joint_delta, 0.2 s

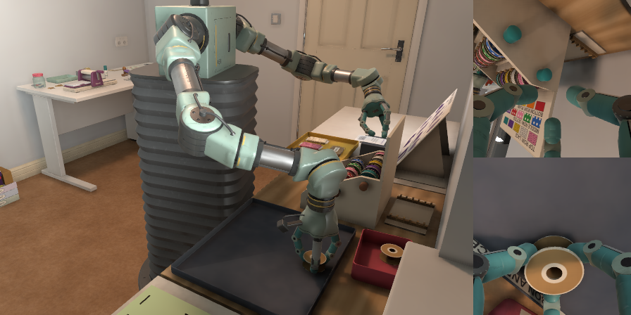R joints 45 52 -56 71 94 -93 -55, 496 -455 23, 0 0 -100, -11 99 0, 34, tips 0 -25 146, 22 12 145, -21 12 145. L joints 57 33 -59 67 125 -66 -89, 635 105 182, 22 -79 -58, 56 59 -58, 33, tips 0 25 146, 22 -12 146, -21 -12 146. Torso joints 411. Base. Camera 540 -1203 594, -28 88 -39, 95 31 1

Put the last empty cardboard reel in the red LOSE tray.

R501501500501502499500485t500505499i493497498m507497498 L500500500500500500500501t500500500i500500500m500500500 B500500500
